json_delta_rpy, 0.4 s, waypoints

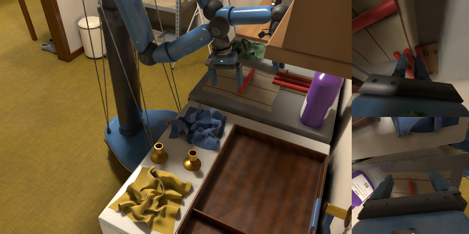R 517 -183 946, 26 0 -97, -97 1 -26, 94. L 666 81 916, 22 -13 -97, 52 86 0, 24. Base. Camera 757 -1108 1610, -33 66 -67, 89 45 0

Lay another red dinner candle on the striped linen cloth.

{"right": {"position": {"x": 0.1, "y": 0.0, "z": -0.1}}, "left": {"position": {"x": 54.6, "y": 19.0, "z": -6.8}, "rotation": {"roll": 0.0, "pitch": -0.2, "yaw": 26.3}}, "base": {"forward": 0.0, "left": 0.1, "turn_left": 0.0}}
